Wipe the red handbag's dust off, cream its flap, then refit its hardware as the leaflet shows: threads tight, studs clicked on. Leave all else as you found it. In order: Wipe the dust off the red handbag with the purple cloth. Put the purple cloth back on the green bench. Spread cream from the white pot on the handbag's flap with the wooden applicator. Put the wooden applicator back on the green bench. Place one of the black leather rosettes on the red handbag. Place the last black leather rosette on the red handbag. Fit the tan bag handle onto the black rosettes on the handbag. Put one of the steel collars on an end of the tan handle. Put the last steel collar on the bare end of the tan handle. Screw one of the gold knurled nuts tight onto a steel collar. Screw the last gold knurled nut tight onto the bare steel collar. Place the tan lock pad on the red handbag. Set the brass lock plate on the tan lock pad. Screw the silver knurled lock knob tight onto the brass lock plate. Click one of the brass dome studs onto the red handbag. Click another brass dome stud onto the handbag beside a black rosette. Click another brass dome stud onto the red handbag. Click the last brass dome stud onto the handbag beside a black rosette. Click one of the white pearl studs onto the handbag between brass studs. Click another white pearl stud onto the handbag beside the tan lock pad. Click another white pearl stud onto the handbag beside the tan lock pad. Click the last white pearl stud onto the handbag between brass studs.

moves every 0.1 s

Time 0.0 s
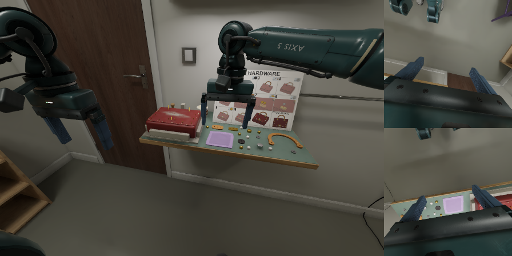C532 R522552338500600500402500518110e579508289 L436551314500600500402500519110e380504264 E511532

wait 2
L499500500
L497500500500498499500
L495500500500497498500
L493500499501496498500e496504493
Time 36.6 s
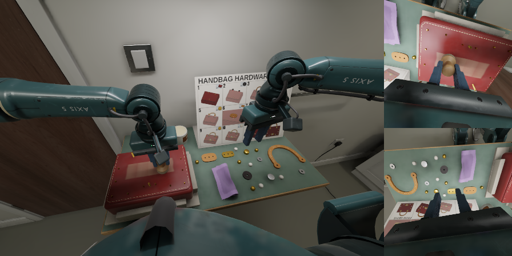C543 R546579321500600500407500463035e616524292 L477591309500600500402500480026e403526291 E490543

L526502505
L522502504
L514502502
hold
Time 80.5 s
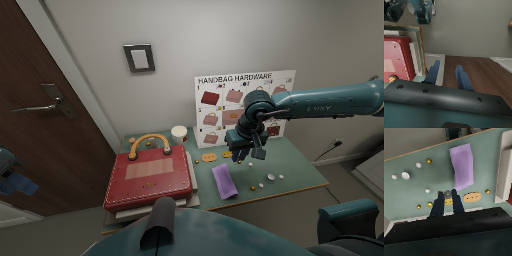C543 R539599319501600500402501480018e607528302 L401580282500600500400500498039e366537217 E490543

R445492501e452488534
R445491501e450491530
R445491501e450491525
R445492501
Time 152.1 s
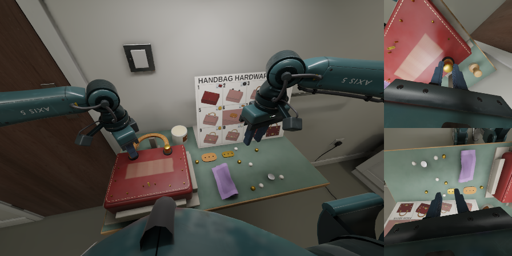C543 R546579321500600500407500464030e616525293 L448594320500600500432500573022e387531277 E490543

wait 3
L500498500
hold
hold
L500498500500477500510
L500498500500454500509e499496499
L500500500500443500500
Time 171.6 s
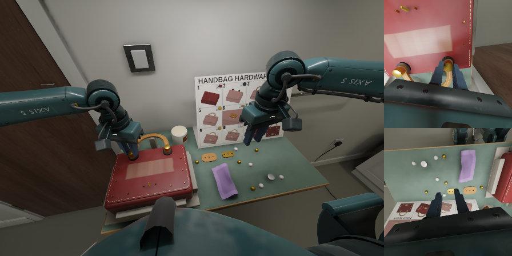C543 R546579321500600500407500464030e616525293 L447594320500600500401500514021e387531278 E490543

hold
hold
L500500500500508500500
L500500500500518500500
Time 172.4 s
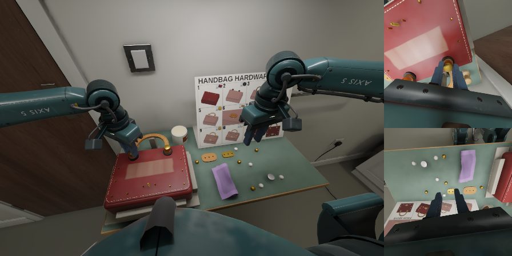C543 R546579321500600500407500464030e616525293 L448594320500600500410500543022e386532278 E490543

hold
hold
L500500500500501500510
hold
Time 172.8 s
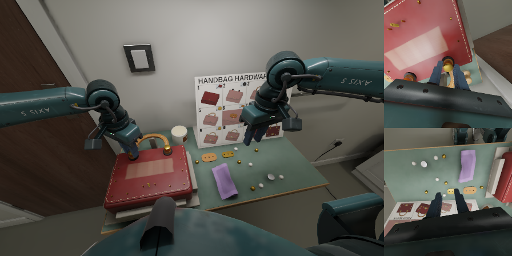C543 R546579321500600500407500464030e616525293 L448594320500600500410500544031e386532278 E490543

hold
hold
L500493500
L501481500
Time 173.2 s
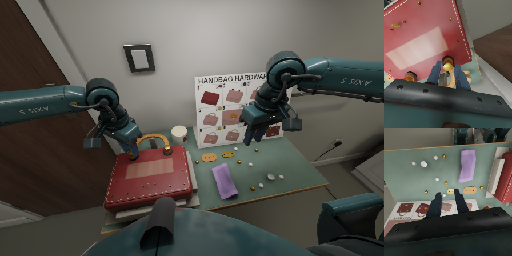C543 R546579321500600500407500464030e616525293 L448592320500600500410500544031e386531277 E490543

L512477502500497500500
L530483506500491500500
L544493508500487500500
L550498509500485500500e538493529
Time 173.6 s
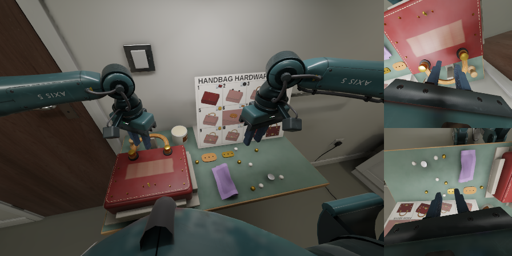C543 R546579321500600500407500464030e616525293 L458586322500600500406500534031e394528284 E490543

L547501508500485500500e539493526
L543503507500487500500
L531508505501491499500
L516514503501495499500
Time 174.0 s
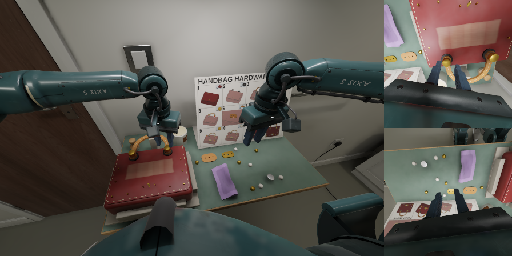C543 R546580321500600500407500464030e615525293 L476588325500600500401500515031e408527293 E490543

L504517501
L500516500
L500511500
hold
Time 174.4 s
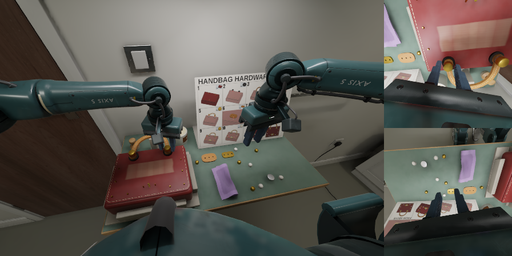C543 R546580321500600500407500464030e616525293 L477594325500600500401500515031e409530294 E490543

hold
L499500500500500500469
hold
hold
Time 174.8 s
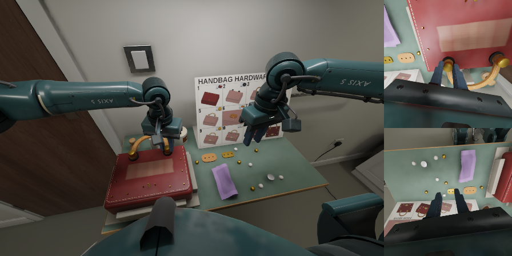C543 R546580321500600500407500464030e616525293 L477594325500600500401500515022e409531294 E490543

hold
hold
hold
L500500500500511500500
L500500500500522500500
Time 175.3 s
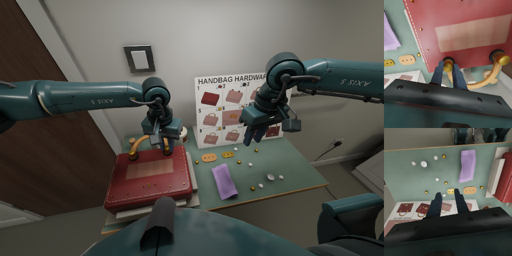C543 R546580321500600500407500464030e616525293 L477594325500600500403500524022e409531294 E490543

L500500500500527500500
L500500500500525500500
L500500500500516500500
hold
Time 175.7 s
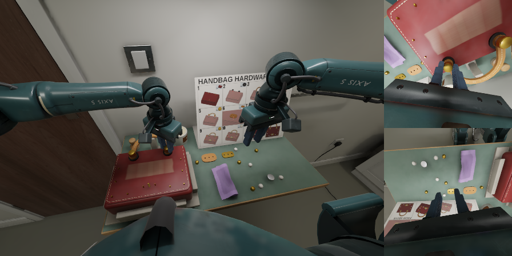C543 R546580321500600500407500464030e616525293 L477594325500600500413500550021e409532294 E490543

hold
L500500500500502500510
L500500500500502500509
hold
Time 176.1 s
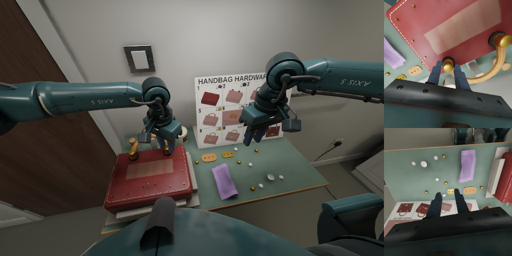C543 R546580321500600500407500464030e616525293 L477594325500600500414500551030e409532294 E490543

hold
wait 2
R494503502500502500519 L495489497
R489506505500505500500 L488478493500499501500
R489507505500511500500 L473478486500495500500
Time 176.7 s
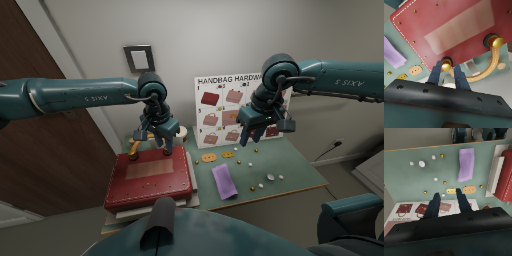C543 R544581321500600499406500466038e614525295 L475591325500600500414500551030e407529293 E490543

R492507504500516500500 L460487478500490500500
R493508503500519500500 L454492474500489500500e456495468
R492509503500519500500 L453494473499489500500e459496465
R492509503500519500500 L453495474499490500500e462498462
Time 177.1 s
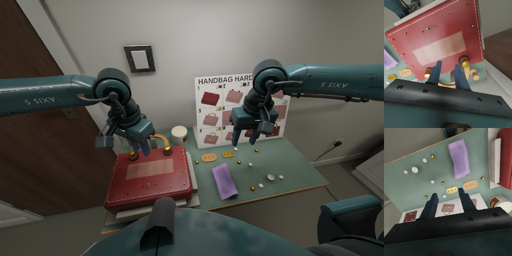C543 R540584323500600499400500492049e611525298 L457585314500600500407500538030e390527280 E490543

R492510504500518500500 L452496474499490501500e461501457
R491512504501518500500 L452496474500490501500e466501454
R490513504501519500500 L452495474500490501500
R490513504500519500500 L453495474499490500500
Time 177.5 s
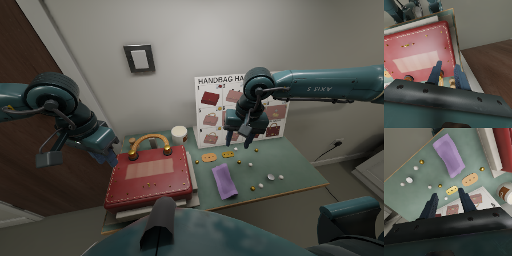C543 R536589325500600500402500519049e607525302 L437583302500600501403500524030e375527260 E490543

R490513505500518500500 L453495474499490500500
R489514505500518500500e489500510 L453496474499490501500
R489514504500519500500e488500510 L453496474500490501500
R489514504500519500500e490502509 L453496474500491501500
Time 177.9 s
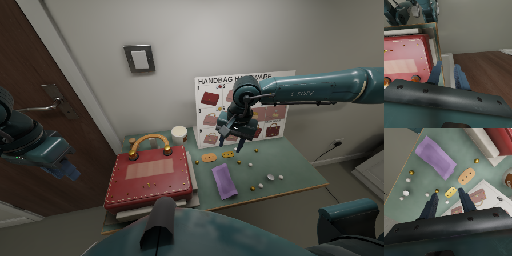C543 R532595327500600499411500545049e603526306 L417582291500600500400500509030e366532236 E490543

R490515505500519500500e489504509 L455496476499491501500
R489514505501518500500 L465496481499493500500
R490514505501518500500 L476497487500495500500
R489514505500519500500 L488499493
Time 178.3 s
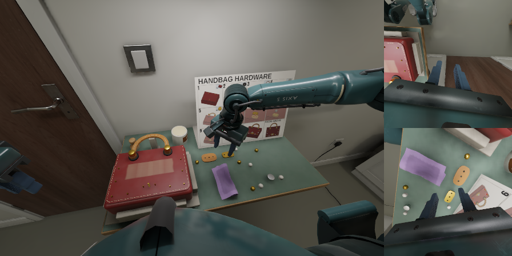C543 R528600329500600500424500565049e598528310 L403580283501600500400501500030e366537218 E490543

R490514505500519500500 L496500498500499501500
R490514505500518500500
R489514505500518500500
R489514504500519500500
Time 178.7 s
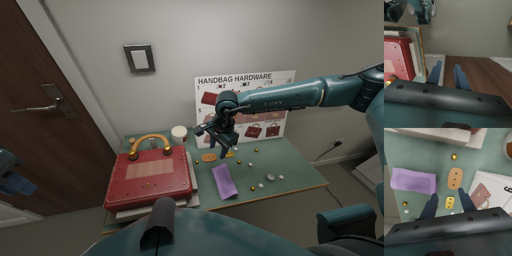C543 R523607331500600499447501585049e593531313 L401580282500600500400500498030e366537217 E490543

R489514504501519500500
R490514504501518500500
R490513505500517500500e489503506
R492510504500513500500
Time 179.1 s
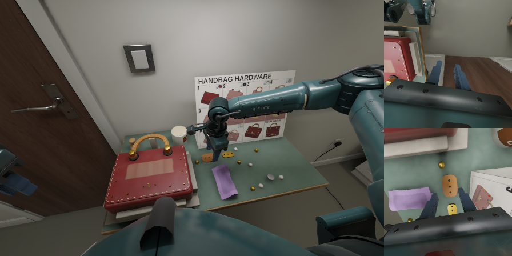C543 R518613333500600500472500596049e587533316 L401580282500600500400500498030e366537217 E490543

R494507503500510501500
hold
R500501501500502500500
R500500500
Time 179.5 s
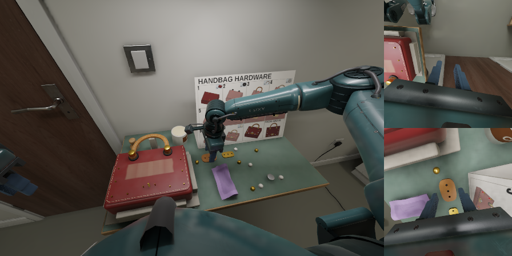C543 R517615333499600499481500598049e586534317 L401580282500600500400500498030e366537218 E490543

hold
R500501500
R500506500
R500511500501499500500
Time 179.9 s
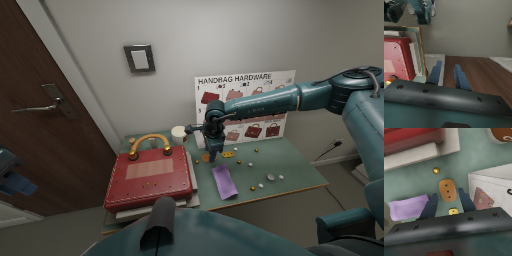C543 R517616333500600499481500598049e586535317 L401580282500600500400500498030e366537218 E490543

R500513499
R500511499
hold
hold
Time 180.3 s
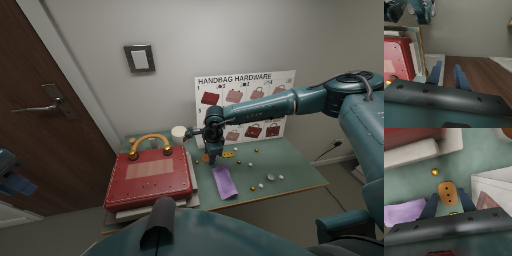C543 R517620333500600500480500598049e585537317 L401580282500600500400500498030e366537218 E490543

R499501500
R499501500500500500460
R499501500500500500460
R500501500500500500460
R500501500500500500460
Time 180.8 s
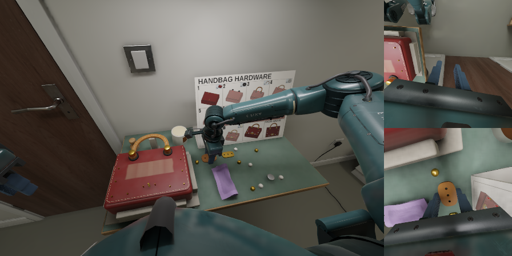C543 R516620333500600500480500598039e585537318 L401580282500600500400500498030e366537218 E490543

hold
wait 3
R500486500
R499469500
R496454498
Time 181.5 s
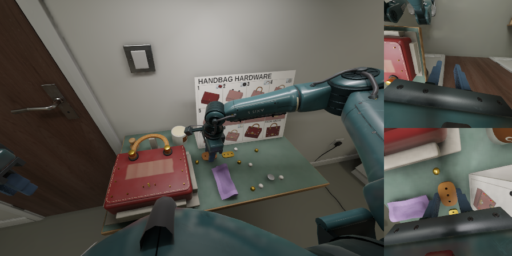C543 R516614333500600500480499598039e586534317 L401580282500600500400500498030e366537217 E490543

R492450493
R482453486e491474500
R471461478e480476504
R463474471e469484508
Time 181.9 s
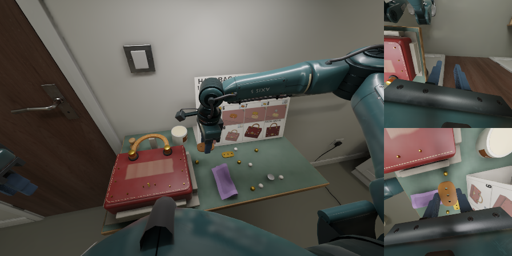C543 R509594327500600501480499598039e582524317 L401580282500600500400500498030e365537218 E490543

R459485467e464488509
R457491466e459492509
R455493466e456492507
R455494465e453492504
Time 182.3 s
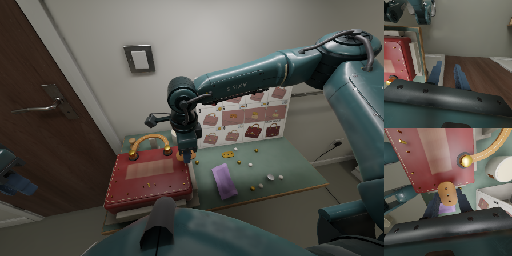C543 R492590313500600500480500598039e565520320 L401580282500600500400500498030e366537218 E490543

R455493465
R456493466
R459493467
R467495474
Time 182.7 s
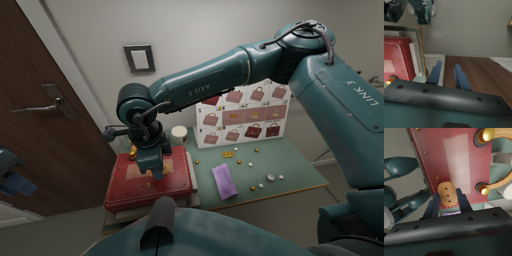C543 R474587298501600500480500598039e544517319 L401580282500600500400500498030e366537218 E490543

R477497482
R488498491
R496499497
hold
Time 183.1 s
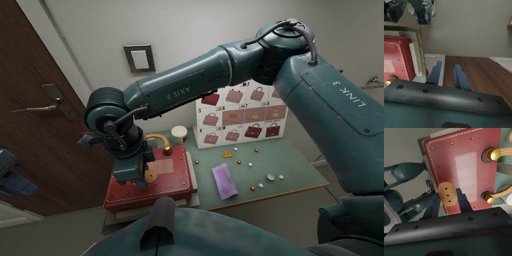C543 R468586293500600500480500598039e537517318 L401580282500600500400500498030e366537218 E490543

hold
R501509500500499501500
R501518500
R501519500
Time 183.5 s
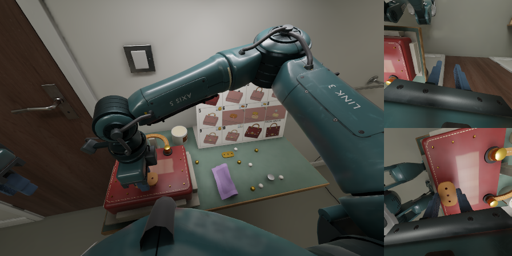C543 R468590293499600500479500598039e537519318 L401580282500600500400500498030e366537217 E490543

R500515500
R500511499
R500510500
hold
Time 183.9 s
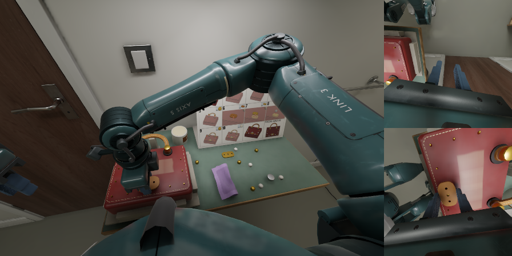C543 R468595293499600500479500598039e537521319 L401580282500600500400500498030e366537218 E490543

hold
hold
R500503500
R500507500
R500509500
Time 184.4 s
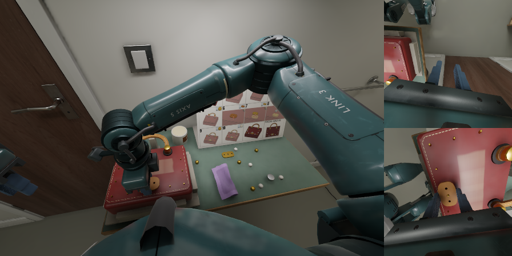C543 R468596293499600500479500598039e536522319 L401580282500600500400500498030e366537218 E490543

R500507500
R500504500
hold
hold
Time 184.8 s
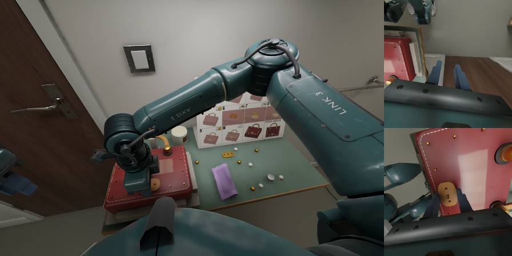C543 R468598293499600500479500598039e536523319 L401580282500600500400500498030e366537218 E490543

R500500500500500500510
R500500500500500500508
hold
hold
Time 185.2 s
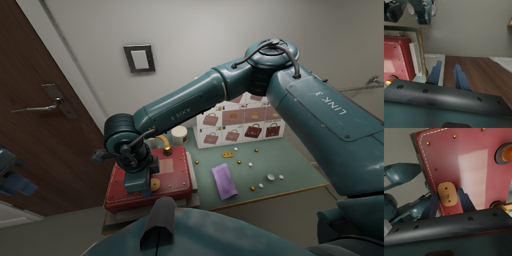C543 R468598293499600500479500598047e536523319 L401580282500600500400500498030e366537218 E490543

R501498500
R503488501
R508479505
R522483514
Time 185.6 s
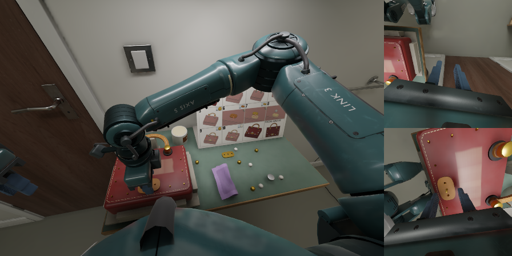C543 R469594294499600500479500598047e538521319 L401580282500600500400500498030e366537218 E490543

R536492523500500499495e540491504
R545500527
R545503527
R545505527
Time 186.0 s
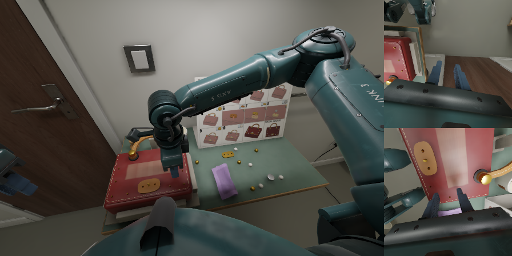C543 R488593306500600500479500598042e557519321 L401580282500600500400500498030e366537217 E490543

R545505527
R545505528
R544505527
R545505527
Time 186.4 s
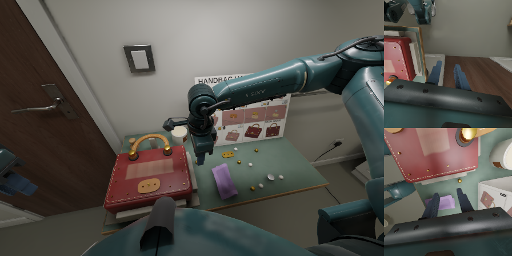C543 R507595318500600500479500598042e578522318 L401580282500600500400500498030e366537217 E490543

R544505527500501500500e539505485
R544505528e538504483
R543506528e534506483
R543511526500500499500e530510484
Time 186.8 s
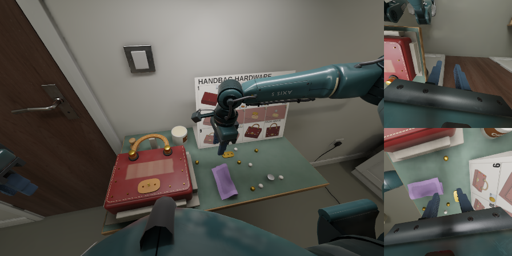C543 R525597330499600500480500598042e595525311 L401580282500600500400500498030e366537217 E490543

R540518524e524511486 L500500500
R532529519
R523537514
R513535507
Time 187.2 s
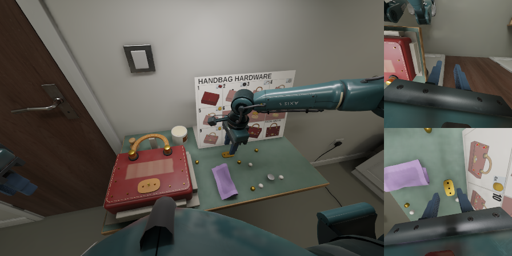C543 R537610337500600500480500598042e602531307 L401580282500600500400500498030e366537217 E490543

R504525502
R500512500
hold
R500500500
hold
R499501500
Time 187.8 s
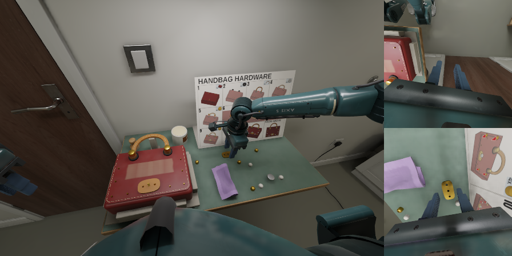C543 R538615337500600500480500598042e602534308 L401580282500600500400500498030e366537218 E490543

R499506500
R499511500500501500500
R500512500
R500510500
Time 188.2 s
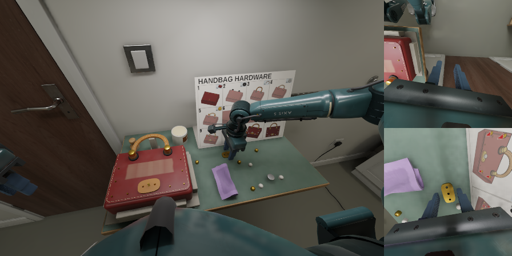C543 R537618337500600500481500598042e601535308 L401580282500600500400500498030e366537218 E490543

R500506500
hold
hold
R500501500500500500460
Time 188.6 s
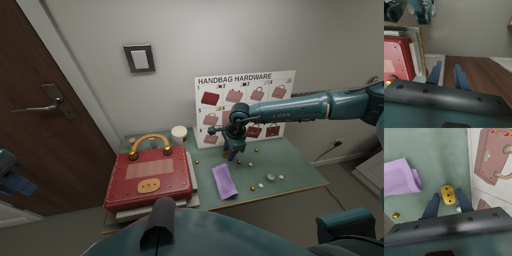C543 R537619338500600500481500598041e601536309 L401580282500600500400500498030e366537218 E490543

hold
hold
hold
hold
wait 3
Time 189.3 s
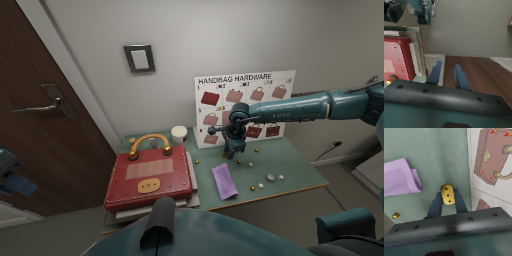C543 R537619338500600500481500598027e601536309 L401580282500600500400500498030e366537218 E490543

R499485500
R497468498
R490455495e499477498
R481454488
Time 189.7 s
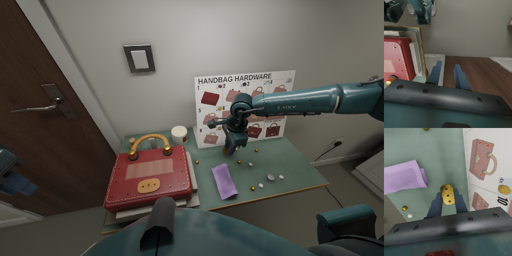C543 R535608336500600500481500598027e601531308 L401580282500600500400500498030e365537218 E490543

R469461481
R460473476
R453483472
R451489470
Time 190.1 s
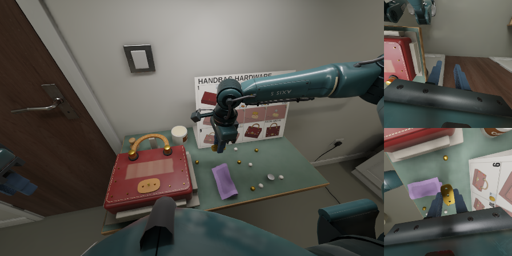C543 R520596327500600500481500598027e592524312 L401580282500600500400500498030e366537218 E490543

R451492470e459489517
R451492470e455489515
R451492470e452491513
R451492470e450493510
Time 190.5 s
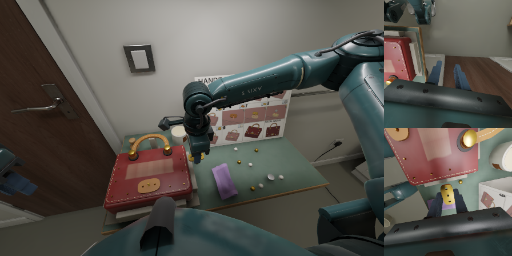C543 R502593315501600500481500598027e572520319 L401580282500600500400500498030e366537218 E490543

R451492470e449493506
R452492471e449494502
R452492470e448495499
R454492472500499501500e450496495
